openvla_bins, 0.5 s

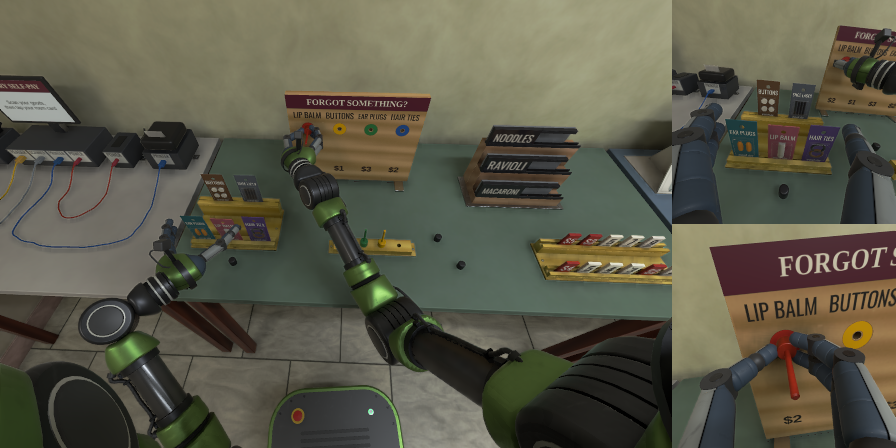R -84 -261 799, 12 -79 60, 99 10 -7, 13, tips 0 -15 144, 12 15 146, -12 16 147. L -302 11 637, 4 -69 72, 100 3 -2, 126, tips 0 75 145, 12 -74 147, -12 -74 147. Base. Head -3 54. Camera 703, 0 -59 -81

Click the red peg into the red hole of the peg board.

128 132 126 128 128 128 59 128 121 129 128 134 128 128 133 128 128 128 128 128 128 128 255 128 128 128 128 128 128 128 128 128 128 128 128 128 128
